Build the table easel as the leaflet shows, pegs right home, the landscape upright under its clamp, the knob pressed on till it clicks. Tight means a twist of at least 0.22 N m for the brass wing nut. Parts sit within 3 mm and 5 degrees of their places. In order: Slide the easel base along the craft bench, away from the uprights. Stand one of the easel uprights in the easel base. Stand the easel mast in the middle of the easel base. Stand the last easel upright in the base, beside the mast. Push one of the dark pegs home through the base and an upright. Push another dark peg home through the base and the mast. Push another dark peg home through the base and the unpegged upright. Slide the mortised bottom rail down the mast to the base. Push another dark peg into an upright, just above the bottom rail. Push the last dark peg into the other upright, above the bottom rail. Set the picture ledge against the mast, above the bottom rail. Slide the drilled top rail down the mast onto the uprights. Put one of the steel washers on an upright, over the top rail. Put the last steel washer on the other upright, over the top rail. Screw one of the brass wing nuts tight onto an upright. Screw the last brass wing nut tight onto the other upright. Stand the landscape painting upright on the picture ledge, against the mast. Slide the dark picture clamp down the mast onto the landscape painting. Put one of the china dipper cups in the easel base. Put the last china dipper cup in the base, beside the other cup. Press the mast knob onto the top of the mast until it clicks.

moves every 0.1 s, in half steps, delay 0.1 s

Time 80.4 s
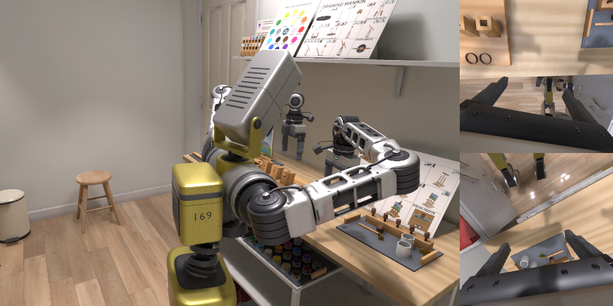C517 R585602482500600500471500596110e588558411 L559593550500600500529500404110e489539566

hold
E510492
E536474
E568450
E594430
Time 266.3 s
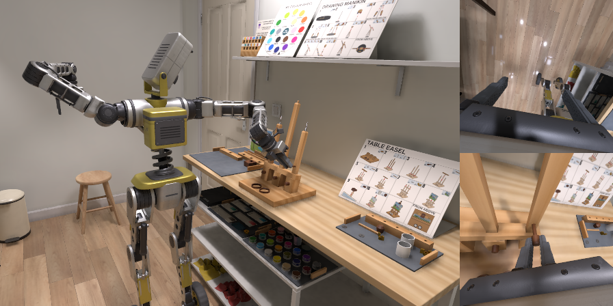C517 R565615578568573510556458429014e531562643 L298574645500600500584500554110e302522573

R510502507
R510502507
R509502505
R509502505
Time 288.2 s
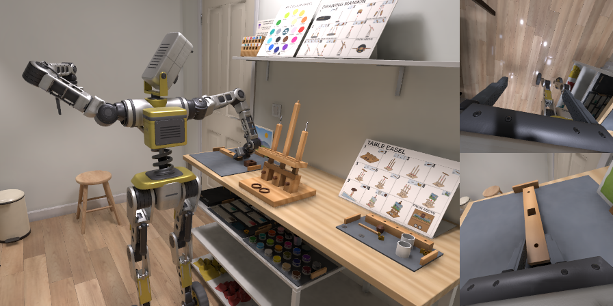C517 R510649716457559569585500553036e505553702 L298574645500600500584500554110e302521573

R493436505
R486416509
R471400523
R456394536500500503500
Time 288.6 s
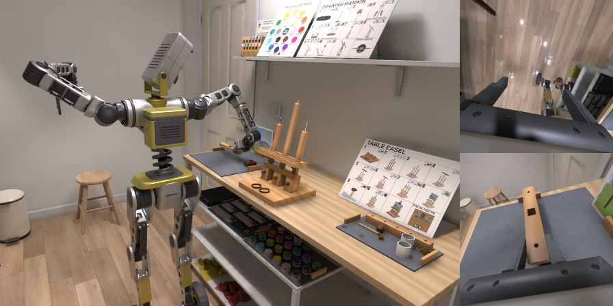C517 R508634717458560568585500553036e492543709 L298574645500600500584500554110e302521573

R448392539499500504500e402418513
R445392537497500506500
R446390532498502509500
R448388528498502509500
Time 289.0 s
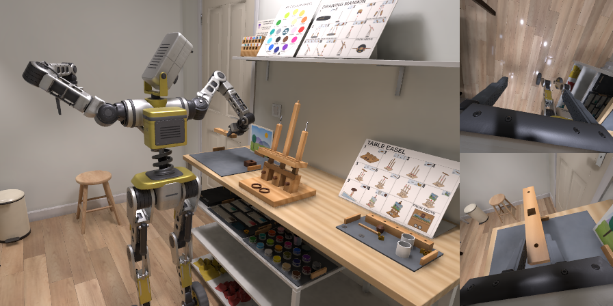C517 R497610725457560567585503552036e469526709 L298574645500600500584500554110e302522573

R452386524498500509500
R453384519496500510500e421424441
R460382512495500512500e432426430
R465380503495498512500e443434423
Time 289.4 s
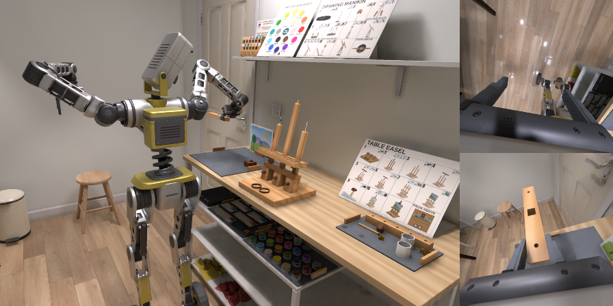C517 R486584730454559566585511551036e450510698 L298574645500600500584500554110e302522573

R473378494496498510500e457442420
R485378484495498509500e465454428
R497380470495498509500e482466440
R511386461496498507500e498472449
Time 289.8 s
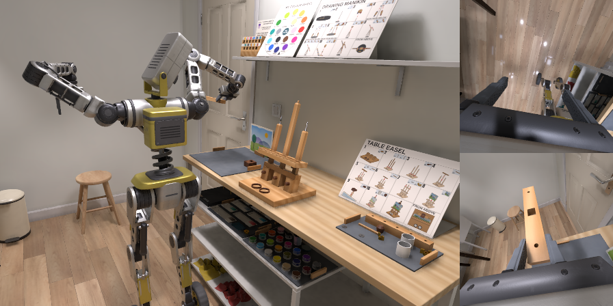C517 R481557727449559562584519551036e442500682 L298574645500600500584500554110e302522573

R521410459e512476460
R527438465e520482469
R517468481
R505490494501500501500
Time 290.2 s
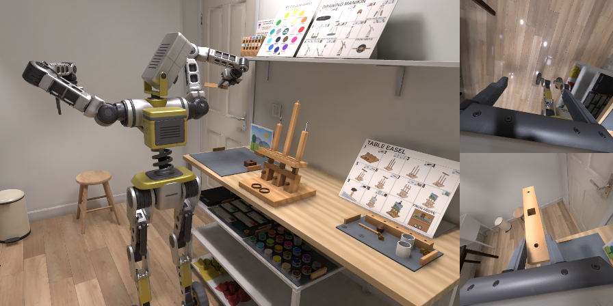C517 R486540719447559561583521552036e444496676 L298574645500600500584500554110e302522573

hold
hold
hold
B496500500
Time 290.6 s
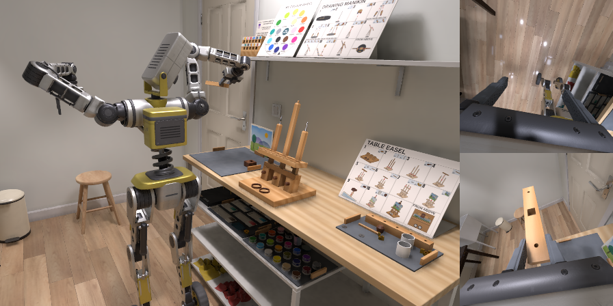C517 R486539719447558561583521552036e444496676 L298574645500600500584500554110e302522573

B490500500
B482500500
B474500500
B467500500
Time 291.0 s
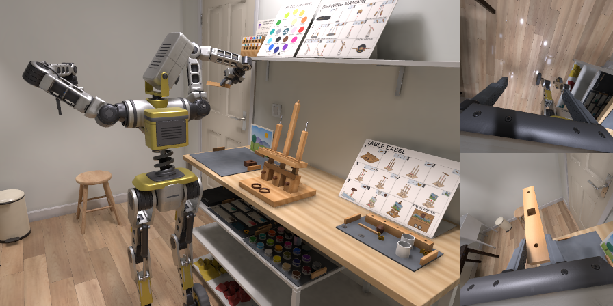C517 R489540713447559561583521552036e448496670 L302574639500600500584500554110e306522567

B461500500
B456500500
B450500500
B445500500
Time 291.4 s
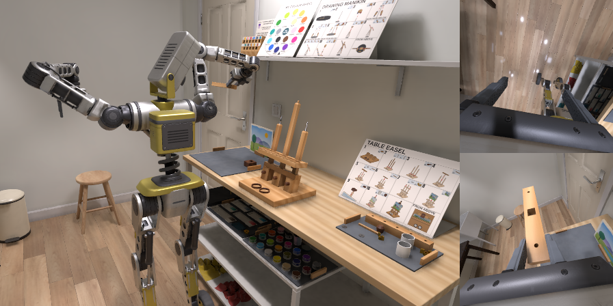C517 R500540697447559561583521552036e459496653 L312574623500600500584500554110e317522551

R503498497501500501500 B440500500
B437500500
B434500500
R500500500 B431500500
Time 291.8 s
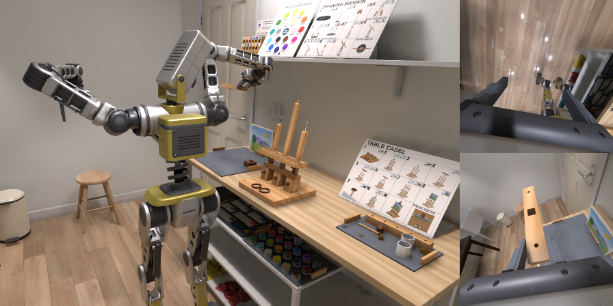C517 R515539673447558561583521552036e474496630 L327574599500600500584500554110e331522527

B430500500
B430500500
B430500500
B430500500
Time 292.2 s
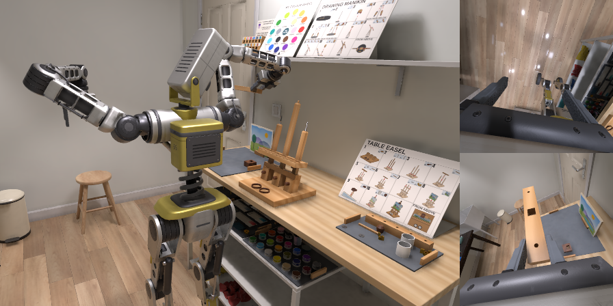C517 R532540647447558561583521552036e490496604 L344574573500600500584500554110e348522501

B432500500
B434500500
B438500500
B442500500
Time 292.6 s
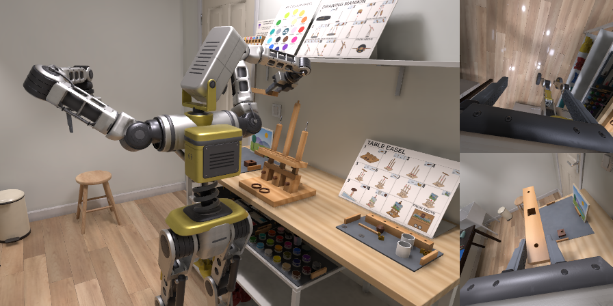C517 R547540622447558561583521552036e506496579 L360574548500600500584500554110e364522476

B446500500
B451500500
B457500500
B463500500
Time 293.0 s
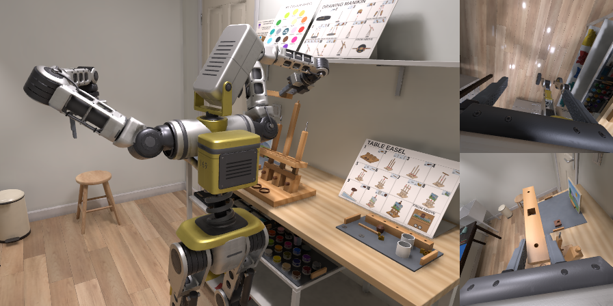C517 R559539604447558562583521552036e518496560 L371574529500600500584500554110e375522458

B469500500
B477500500
B484500500
R497500503 B491500500
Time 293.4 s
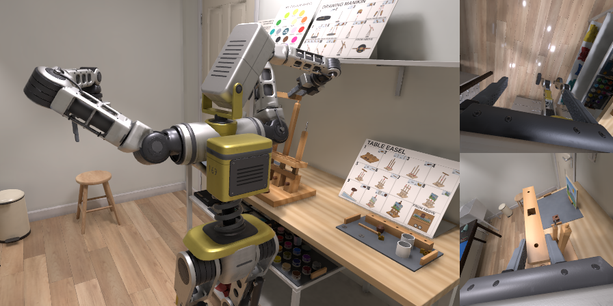C517 R565539594447558562583521552036e524496551 L377574520500600500584500554110e381522448

hold
hold
hold
hold
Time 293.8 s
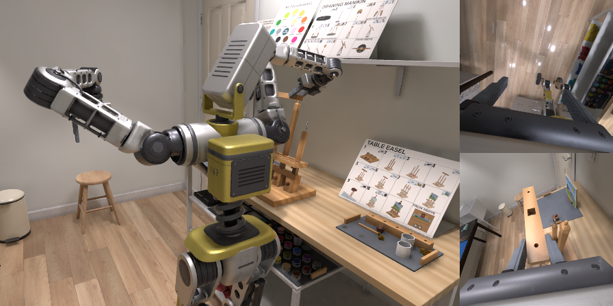C517 R565540594447558561583521552036e524496551 L377574520500600500584500554110e382522448

hold
hold
hold
R522490485
R543482471
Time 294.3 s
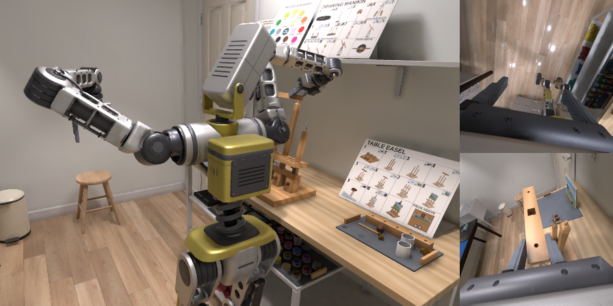C517 R565539594447558561583521552036e525496550 L377574520500600500584500554110e382522448

R545490474
R538504488
R520506499
hold
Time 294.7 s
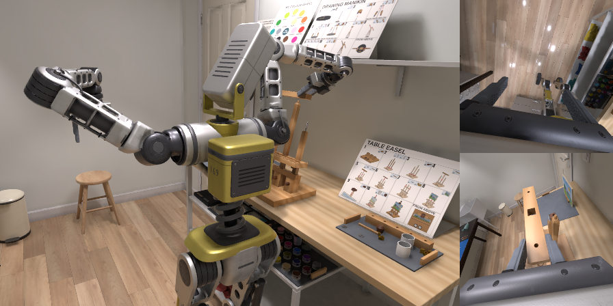C517 R575538589446558561583522552036e533495550 L378574520500600500584500554110e382522448

hold
hold
hold
R513500509
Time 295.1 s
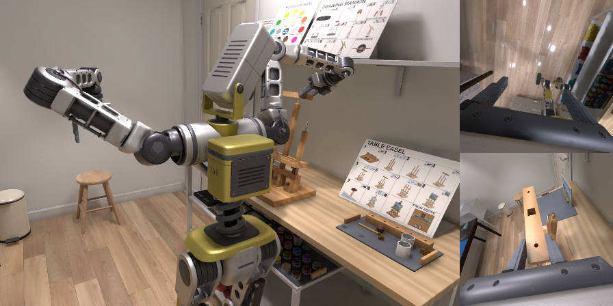C517 R575538589447558561583521552036e533495550 L378574520500600500584500554110e382522448

R529502518
R536504522
R535506521e536504505
R529506518503500500500
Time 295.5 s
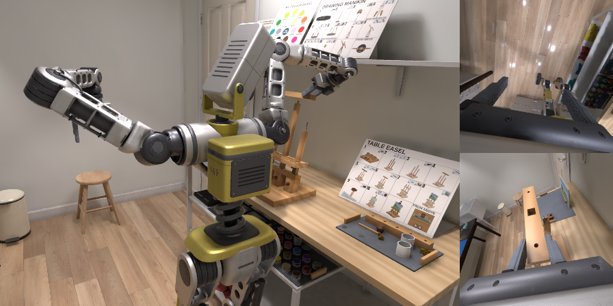C517 R581539593446558561583522552036e540496552 L378574520500600500584500554110e382522448

R522504515
R515506511
R507510504
R501514501
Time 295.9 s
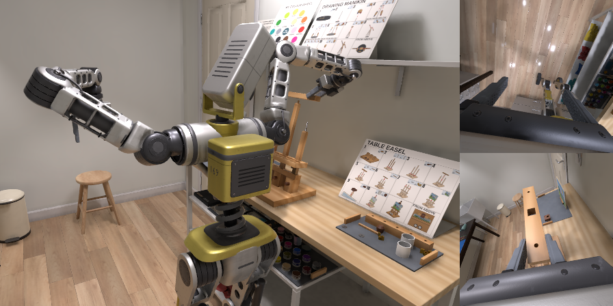C517 R585541596447558562583521552036e544497553 L378574520500600500584500554110e382522448

R497518497
R496520496
R497522497
R497524497
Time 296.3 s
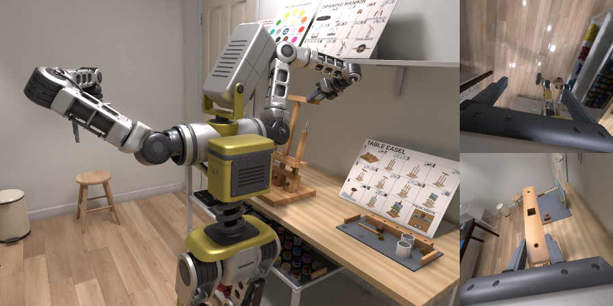C517 R585545596447558562583521552036e544497554 L378574520500600500584500554110e382522448

R494528497
R491542495e502502504
R490554493e503504506
R490552493e505506510
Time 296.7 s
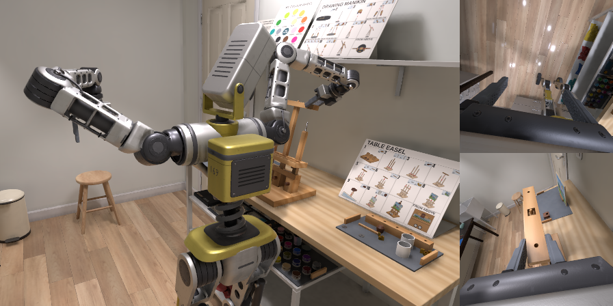C517 R583553595447558562583521552036e544498556 L378574520500600500584500554110e382522448

R491544495e505506510
R494532495e505504507
R496520496e504502504
Re501500501
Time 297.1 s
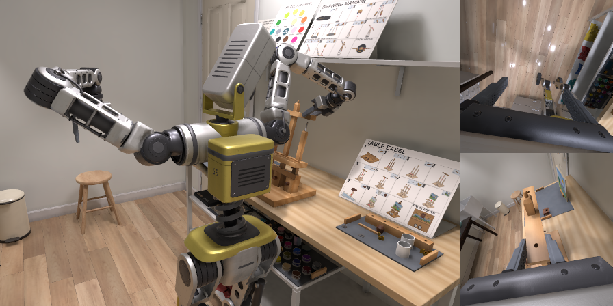C517 R581562594447558562583521552036e545499557 L378574520500600500584500554110e382522448

hold
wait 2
R500500500
R500504500500500500500
R499510499
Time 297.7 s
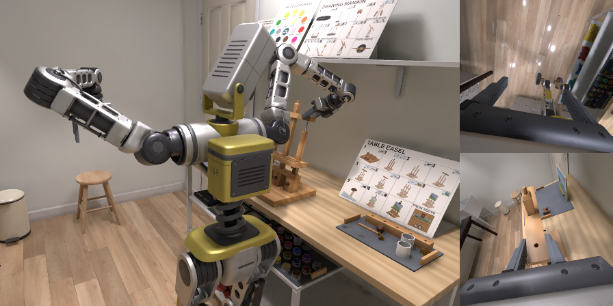C517 R581562594447558562583521552036e546499558 L378574520500600500584500554110e382522448

R497512497499500501500
R497510497
R499510499500500500500
R499510499
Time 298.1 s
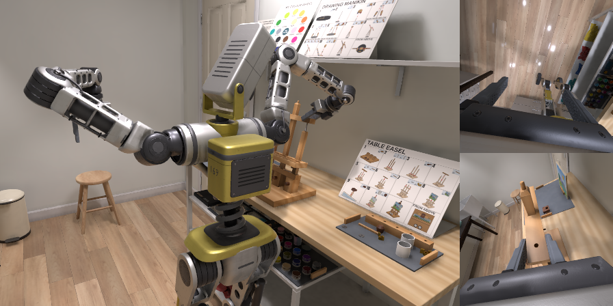C517 R581565593447558561583522552036e546500559 L378574520500600500584500554110e382522448

R499510499
R499510499
R499510499
R497510497
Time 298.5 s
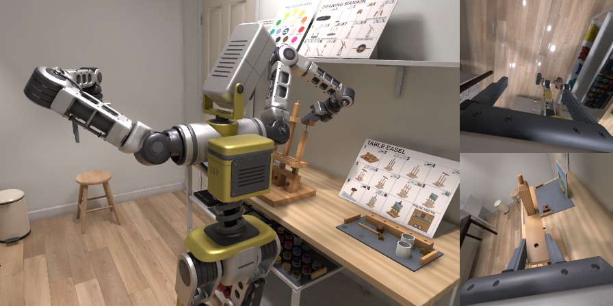C517 R580567593447558561583522552036e547501559 L378574520500600500584500554110e382522448

R497510497
R499510499
R499510499
R499510499
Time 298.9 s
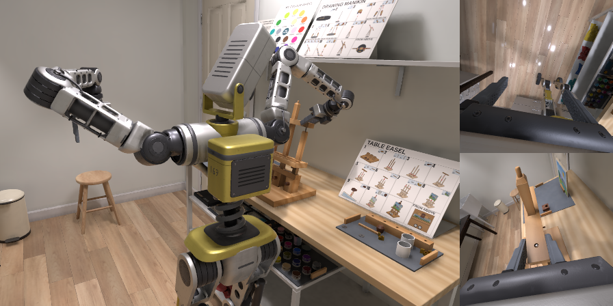C517 R580570593447558561583521552036e547501560 L378574520500600500584500554110e382522448

R499510499
R497510500
R497510500
R497510497
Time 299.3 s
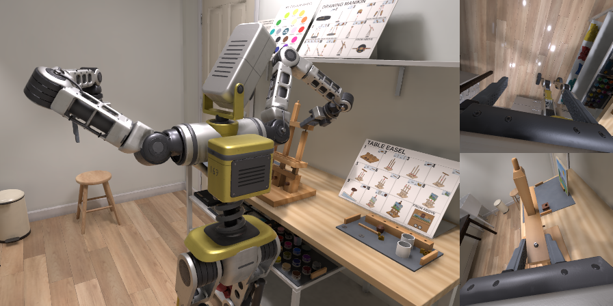C517 R579572592447558561583522552036e548502561 L378574520500600500584500554110e382522448

R499508499
R500504500
hold
hold
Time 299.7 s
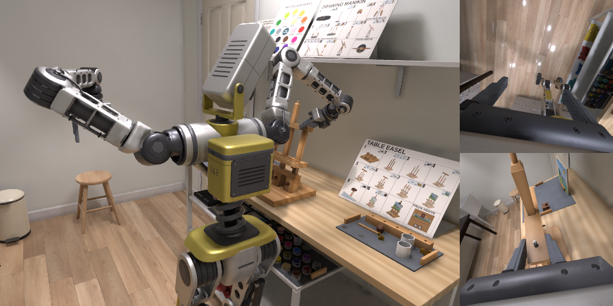C517 R579574592446558562583521552036e549502561 L378574520500600500584500554110e382522448

R499502499499500499510
R500502500499500499508
R500500500
hold
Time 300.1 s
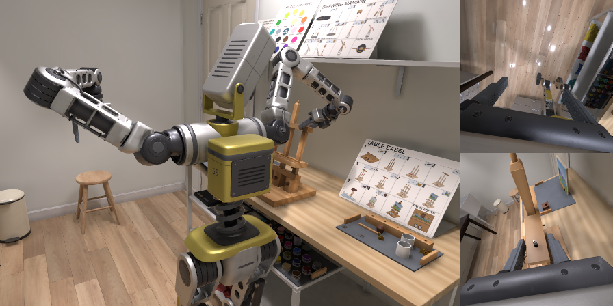C517 R579574592447558561583521552044e548502561 L378574520500600500584500554110e382522448

R504496496
R513486485e509494487
R524474473e513490480
R535462459e519490476
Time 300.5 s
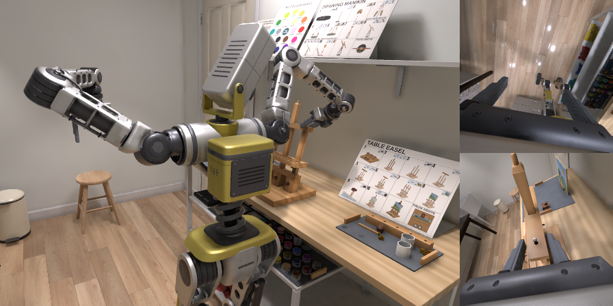C517 R582571589447559561583521552044e550501559 L378574520500600500584500554110e382522448

R541476446496504502500e526496480
R541528432487514502500e541508494
R537578423478526504488e548530525
R532600421466538507500e546550550
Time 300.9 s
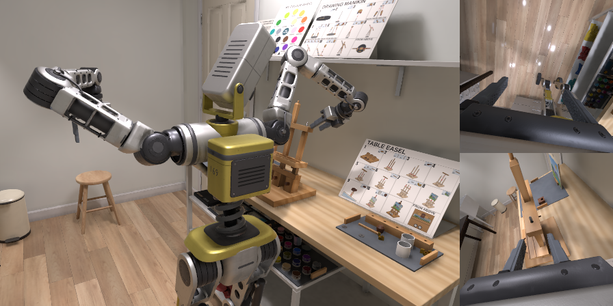C517 R591575575452563561587527540041e558503558 L378574520500600500584500554110e382522448

R530608419459546506500
R529608418456548504500
R529608415456548504500e550564540
R528608412458550502500e554580541
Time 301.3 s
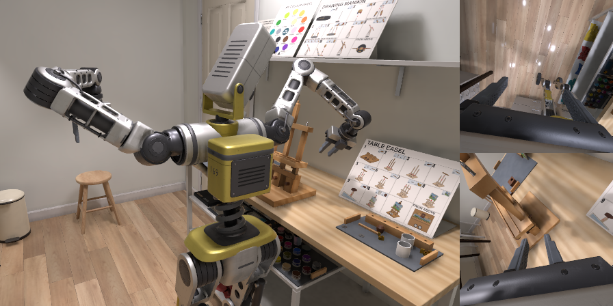C517 R597599557470579553593537497032e569516568 L377574520500600500584500554110e382522448

R527606411459552501500
R525602410457552499500
R525600407456552498500
R525600404457552496500
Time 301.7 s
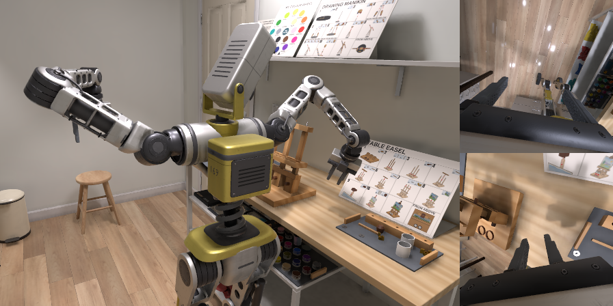C517 R603622536487593533582529451032e581532571 L377574520500600500584500554110e382522448

R522596407459550495500
R521588414460546493500
R516574428464540495500
R510558450473530494500
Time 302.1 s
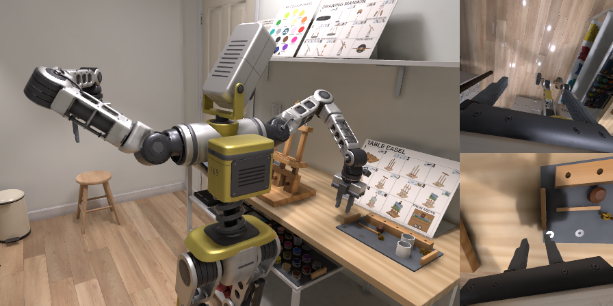C517 R607641517497600508560508420032e590544569 L378574520500600500584500554110e382522448

R507538471483518495500
R504518487491508498500
hold
hold
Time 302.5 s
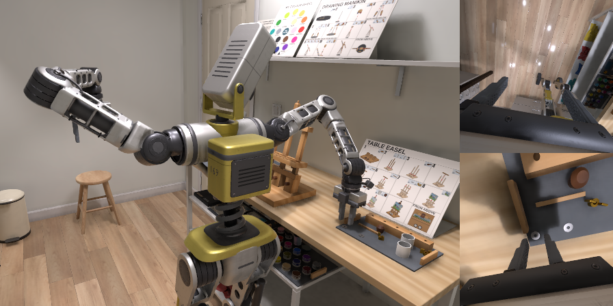C517 R608646513500600499553500415032e591547568 L378574520500600500584500554110e382522448

hold
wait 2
R515500481
R529500459
R534500447
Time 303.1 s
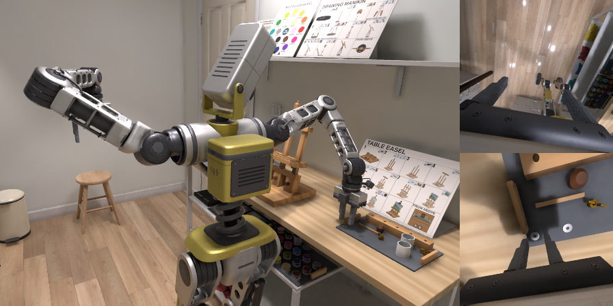C517 R610646510500600499553500415032e593550566 L377574520500600500584500554110e382522448

R534500447
R529500456500498500500
R521500468
R510500483
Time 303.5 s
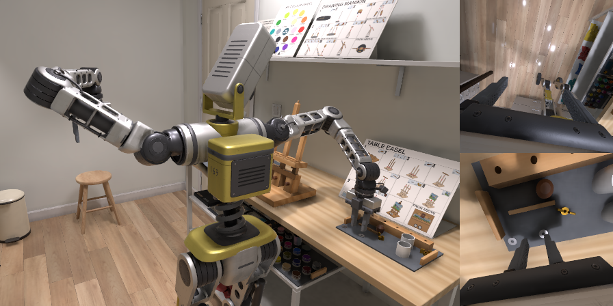C517 R617646500499600500554500416032e598559562 L378574520500600500584500554110e382522448

hold
hold
hold
hold
hold
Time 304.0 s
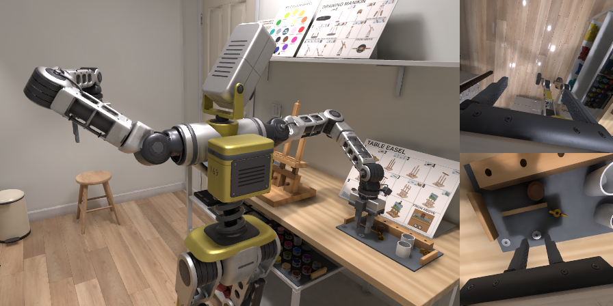C517 R618646499500600500554500416032e598560561 L378574520500600500584500554110e382522448

R501514501501502499500
R501524501
R500524500
R500520500
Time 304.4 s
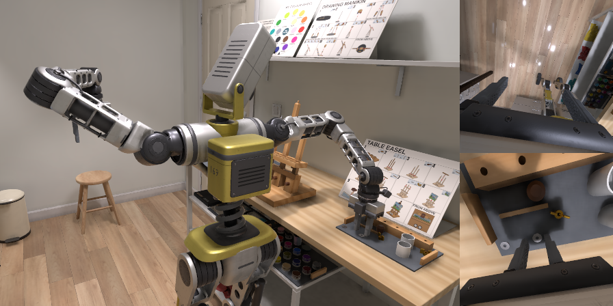C517 R618650499500600500553500415032e599562560 L378574520500600500584500554110e382522448

R500516500
R500512500
hold
hold
hold
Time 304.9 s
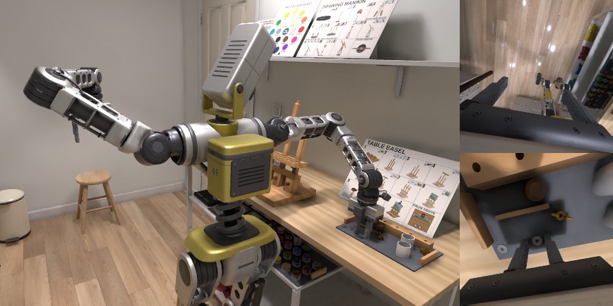C517 R618652499500600500553500415032e599563560 L377574520500600500584500554110e382522448

R499508499500500500468
R499510499
hold
hold
hold
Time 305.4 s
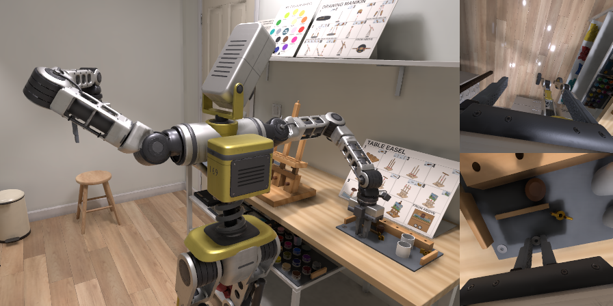C517 R618652499500600500553500415017e599563560 L377574520500600500584500554110e382522448

hold
R499492499
R496470502500496503500
R488438513500478503500
R477414525497458503500
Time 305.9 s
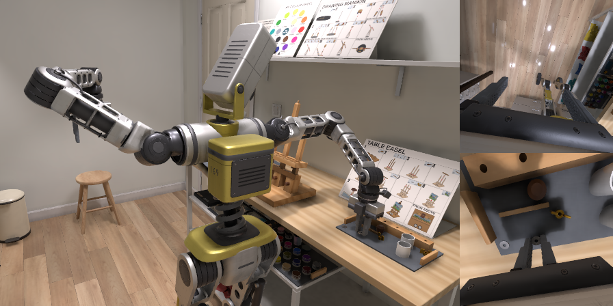C517 R617645500499600500559501419017e598559562 L378574520500600500584500554110e382522448

R468398538496440504500
R463390547497430506500
R460388553497426506500e419412551
R460388556497424506500
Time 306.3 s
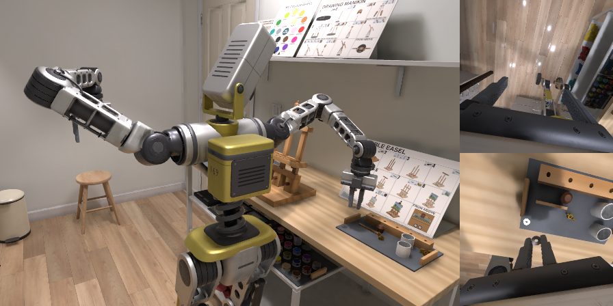C517 R609622510498600497591501458017e584540573 L378574520500600500584500554110e382522448

R462390560497424506500
R463392564499424504500
R465394568499422504500
R467394570499422504500
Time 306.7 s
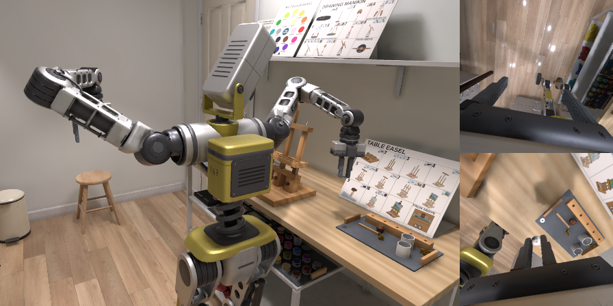C517 R601598524498600493599503515017e558528583 L378574520500600500584500554110e382522448

R468398574500422503500
R470404578500420503500e382464493
R471408582502420504500e390464481
R471412585502420504500e404468472
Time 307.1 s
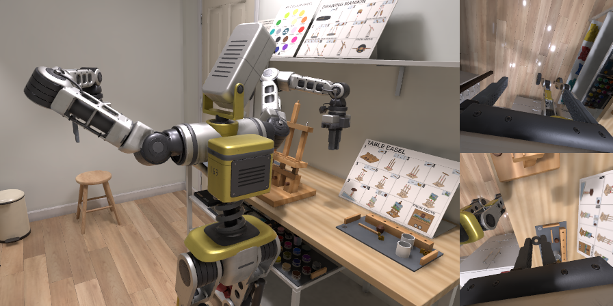C517 R594577540500600493573505568017e532520582 L377574520500600500584500554110e382522448

R471418585503422503500
R470424586504422504500
R467432589504422504500
R466436591504422504500e453472457
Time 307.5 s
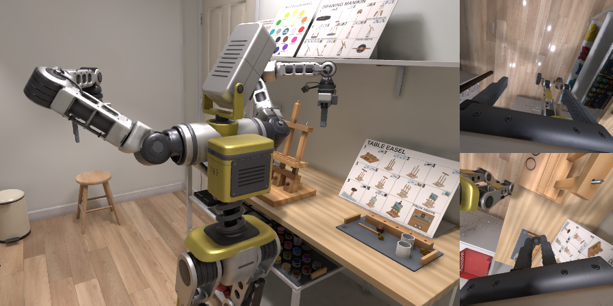C517 R587560559502600496522504598017e516515575 L378574520500600500584500554110e382522448

R466442591506420505500e467470456
R465448589506420505500e481474461
R463456588507422507500e490476467
R460462588506422508500e499478472
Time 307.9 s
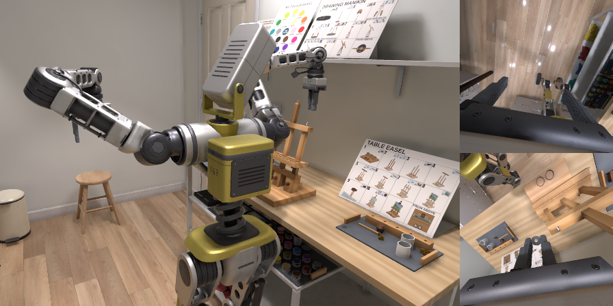C517 R579548579499600499462500593017e511509566 L378574520500600500584500554110e382522448

R460468585506422508500
R459472581506422508500
R460480577506422508500
R460490574505422510500e524486495
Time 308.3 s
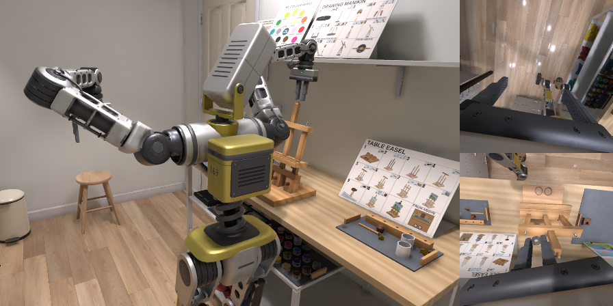C517 R570542597493600501417494555017e513506563 L378574520500600500584500554110e382522448

R461498570506422511500
R465504565506422511500
R469514561503424511500
R472526558502424510500e534506520
